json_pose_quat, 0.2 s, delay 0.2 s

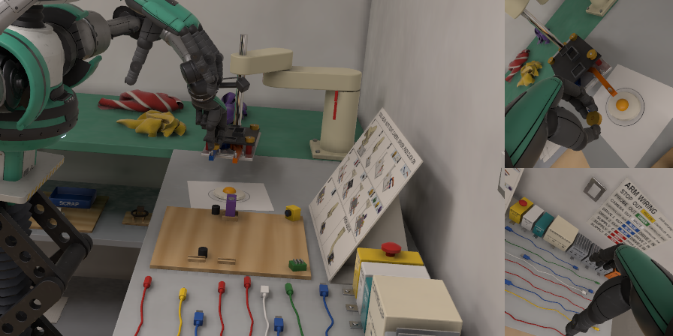R 393 -472 456, 0 0 -100, 100 0 0, 96, tips 15 -12 123, 21 106 124, 4 106 125, -13 107 122, -28 104 102. L 387 290 145, 0 -1 -100, -21 -98 1, 16, tips 15 -30 124, 24 -63 125, 6 -61 125, -10 -43 56, -22 -42 51. Base. Camera 566 -1638 713, -4 95 -31, 99 7 8
{"right": {"position": [0.393, -0.472, 0.456], "rotation": [0.001, 0.707, 0.707, 0.002], "gripper": 0.096, "thumb": [0.015, -0.012, 0.123], "index": [0.021, 0.106, 0.124], "middle": [0.004, 0.106, 0.125], "ring": [-0.013, 0.107, 0.122], "little": [-0.028, 0.104, 0.102]}, "left": {"position": [0.387, 0.290, 0.145], "rotation": [0.007, 0.994, -0.105, 0.001], "gripper": 0.016, "thumb": [0.015, -0.030, 0.124], "index": [0.024, -0.063, 0.125], "middle": [0.006, -0.061, 0.125], "ring": [-0.010, -0.043, 0.056], "little": [-0.022, -0.042, 0.051]}, "base": [0.000, 0.000, 0.000]}

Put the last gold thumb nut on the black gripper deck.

{"left": {"position": [0.369, 0.387, 0.157], "rotation": [0.002, 1.000, 0.002, -0.002], "gripper": 0.001, "thumb": [0.016, -0.042, 0.120], "index": [0.023, -0.056, 0.124], "middle": [0.006, -0.056, 0.123], "ring": [-0.010, -0.042, 0.056], "little": [-0.021, -0.041, 0.051]}}
